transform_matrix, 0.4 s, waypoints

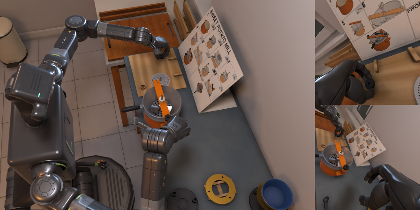R 455 -101 262, 7 5 -100, 73 68 8, 41, tips 15 19 124, 24 75 125, 7 75 125, -10 40 66, -22 39 59. L 540 468 22, 3 1 -100, -92 -38 -3, 24, tips 15 -24 124, 24 -63 125, 7 -63 125, -10 -40 66, -22 -39 59. Base. Camera 306 -509 1182, 11 50 -86, 98 -20 1
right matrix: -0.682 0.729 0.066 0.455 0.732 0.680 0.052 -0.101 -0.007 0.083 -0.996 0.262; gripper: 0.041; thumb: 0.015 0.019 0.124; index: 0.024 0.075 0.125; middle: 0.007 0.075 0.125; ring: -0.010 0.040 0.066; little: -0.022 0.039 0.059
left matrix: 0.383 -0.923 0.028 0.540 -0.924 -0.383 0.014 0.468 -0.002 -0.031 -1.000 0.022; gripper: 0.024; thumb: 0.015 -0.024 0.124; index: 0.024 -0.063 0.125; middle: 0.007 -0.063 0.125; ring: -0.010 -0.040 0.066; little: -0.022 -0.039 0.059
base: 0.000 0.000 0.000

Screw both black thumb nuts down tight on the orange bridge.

right matrix: -0.723 0.688 0.064 0.456 0.691 0.721 0.060 -0.094 -0.005 0.087 -0.996 0.259; gripper: 0.032; thumb: 0.015 0.024 0.124; index: 0.024 0.072 0.125; middle: 0.007 0.073 0.125; ring: -0.010 0.040 0.065; little: -0.021 0.039 0.059
left matrix: 0.383 -0.923 0.037 0.539 -0.924 -0.383 0.011 0.465 0.004 -0.038 -0.999 0.035; gripper: 0.007; thumb: 0.016 -0.040 0.120; index: 0.023 -0.055 0.123; middle: 0.006 -0.057 0.123; ring: -0.010 -0.040 0.061; little: -0.020 -0.040 0.056
